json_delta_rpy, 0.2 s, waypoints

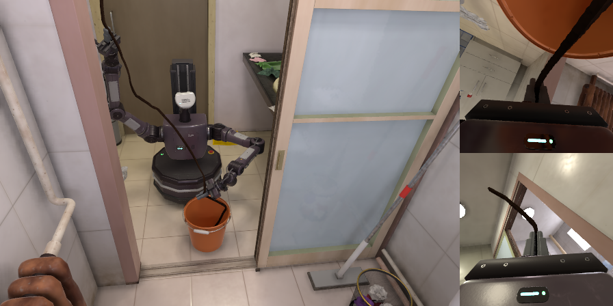R 398 -312 1253, 61 17 77, 71 -53 -45, 4. L 554 63 385, 7 -86 -50, 92 25 -30, 4. Camera 1818 22 1556, -82 13 -56, 13 99 4

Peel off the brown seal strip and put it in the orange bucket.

{"right": {"position": {"x": 0.0, "y": 0.1, "z": 0.1}, "rotation": {"roll": -0.1, "pitch": -0.1, "yaw": 0.0}, "grip": 0.00}, "left": {"position": {"x": 0.2, "y": -0.1, "z": -0.5}}}
